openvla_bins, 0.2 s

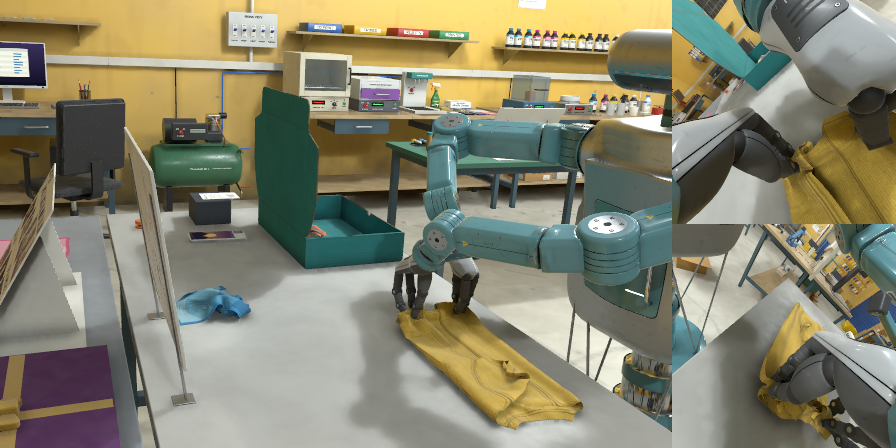R 260 171 1397, -5 96 26, 26 27 -93, 2, tips 14 33 126, 21 49 125, 4 52 126. L 151 173 1365, -5 96 27, 51 26 -82, 2, tips 15 -32 125, 22 -48 125, 4 -51 126. Base. Camera 568, 5 -96 -27

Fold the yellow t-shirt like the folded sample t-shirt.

130 117 121 128 128 128 0 128 128 128 128 128 128 128 128 128 130 118 121 128 128 128 0 128 128 128 128 128 128 128 128 128 128 128 128
